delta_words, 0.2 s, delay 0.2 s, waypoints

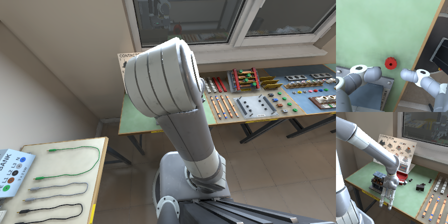R 129 662 406, 0 100 -1, 33 0 -94, 32, tips 0 -30 157, 30 119 162, 0 25 159, -30 121 160. Base. Head -3 56. Camera 701, 0 83 56, 100 0 0

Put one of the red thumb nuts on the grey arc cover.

R down 1 tipaway 0 open 4t500499500i500506495m500503501r500504496
